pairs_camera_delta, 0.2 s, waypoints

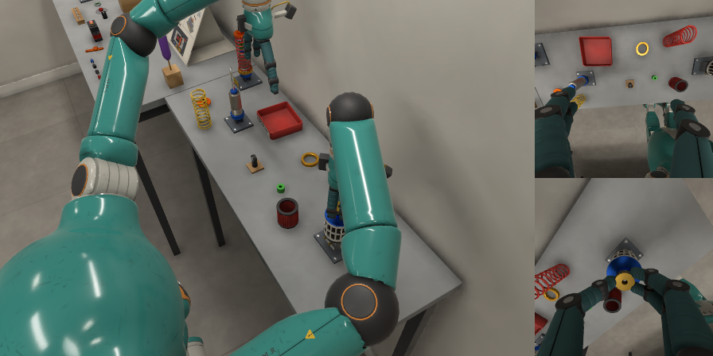R 146 54 857, 6 66 75, -27 73 -63, 17, tips 0 -18 145, 12 17 146, -12 16 146. L -11 -245 957, 7 66 75, 34 69 -64, 126, tips 0 75 145, 12 -74 147, -12 -74 147. Base. Camera 826, -7 -66 -75

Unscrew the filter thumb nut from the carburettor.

R: position x=+0 y=+0 z=+0 rotation rx=+0.2 ry=+2.1 rz=+2.3 grip=-1 thumb thumb_x=+0 thumb_y=-1 thumb_z=+0 index index_x=+0 index_y=+1 index_z=+0 middle middle_x=+0 middle_y=+1 middle_z=+0 | L: position x=+0 y=+0 z=+0 | base forward=+0 left=+0 turn_left=+0.0
